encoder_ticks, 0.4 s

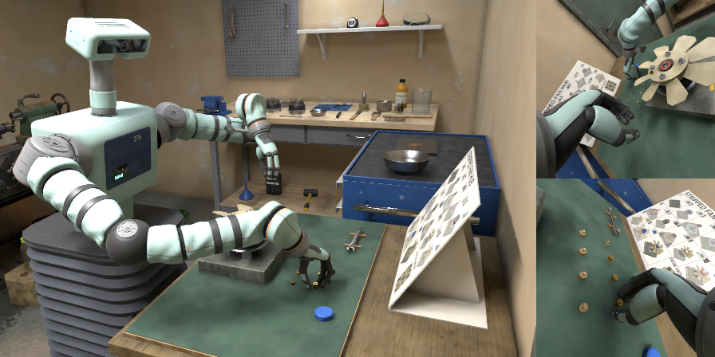R joints 67 29 -48 65 82 -66 12, 637 -66 28, 0 0 -100, 71 70 0, 19, tips 13 23 105, 20 55 105, 5 55 105. L joints 52 62 -22 131 103 -104 64, 432 172 194, 0 0 -100, -82 57 0, 16, tips 12 -25 104, 20 -53 105, 6 -54 105. Torso joints 246. Base. Camera 885 -912 583, -37 87 -32, 93 37 -4
2810,2383,1499,2783,2985,1298,2186,19,13,23,105,20,55,105,5,55,105,2637,2755,1795,3534,3221,869,2776,16,12,-25,104,20,-53,105,6,-54,105,246,0,0,2048

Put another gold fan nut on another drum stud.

2807,2383,1498,2784,2981,1300,2187,19,13,23,105,20,55,105,5,55,105,2637,2755,1795,3534,3221,869,2776,16,12,-25,104,20,-53,105,6,-54,105,246,0,0,2048
